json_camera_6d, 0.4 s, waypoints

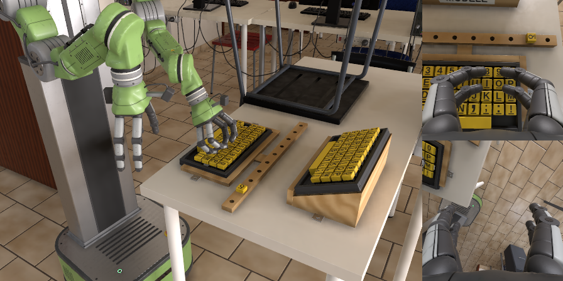R -155 11 860, 5 85 52, -11 52 -85, 126, tips 18 -74 147, 18 74 147, -18 74 147, -18 -74 147. L 41 19 1124, 49 86 16, -55 44 -71, 19, tips 18 18 131, 18 -17 131, -18 -25 134, -18 25 134. Base. Camera 653, -4 -86 -51
{"right": {"position": [-0.155, 0.011, 0.860], "rotation": [0.992, 0.011, -0.123, -0.111, 0.519, -0.848], "gripper": 0.126, "thumb": [0.018, -0.074, 0.147], "index": [0.018, 0.074, 0.147], "middle": [-0.018, 0.074, 0.147], "ring": [-0.018, -0.074, 0.147]}, "left": {"position": [0.041, 0.019, 1.124], "rotation": [0.680, -0.260, -0.685, -0.547, 0.443, -0.710], "gripper": 0.019, "thumb": [0.018, 0.018, 0.131], "index": [0.018, -0.017, 0.131], "middle": [-0.018, -0.025, 0.134], "ring": [-0.018, 0.025, 0.134]}, "base": [0.000, 0.000, 0.000]}

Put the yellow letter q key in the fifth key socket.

{"right": {"position": [-0.156, 0.011, 0.859], "rotation": [0.992, 0.010, -0.123, -0.111, 0.519, -0.848], "gripper": 0.126, "thumb": [0.018, -0.074, 0.147], "index": [0.018, 0.074, 0.147], "middle": [-0.018, 0.074, 0.147], "ring": [-0.018, -0.074, 0.147]}, "left": {"position": [0.085, 0.082, 1.013], "rotation": [0.677, -0.273, -0.684, -0.540, 0.447, -0.713], "gripper": 0.026, "thumb": [0.018, 0.021, 0.131], "index": [0.018, -0.021, 0.131], "middle": [-0.018, -0.021, 0.130], "ring": [-0.018, 0.021, 0.130]}, "base": [0.000, 0.000, 0.000]}
